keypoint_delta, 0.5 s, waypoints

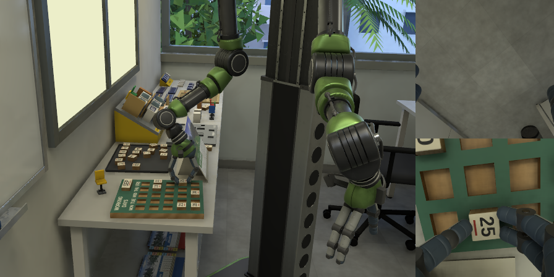R -72 680 1473, 0 99 -14, -100 0 -1, 25, tips 0 -21 145, 12 21 147, -12 21 146. L 319 486 776, 0 100 0, 74 0 67, 126, tips 0 75 145, 12 -74 147, -12 -74 147. Base. Camera 720, 1 33 94, 100 -3 0

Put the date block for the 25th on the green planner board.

R500500500507500500494500500t500497500i500503500m500503500 L500500500 B500500500
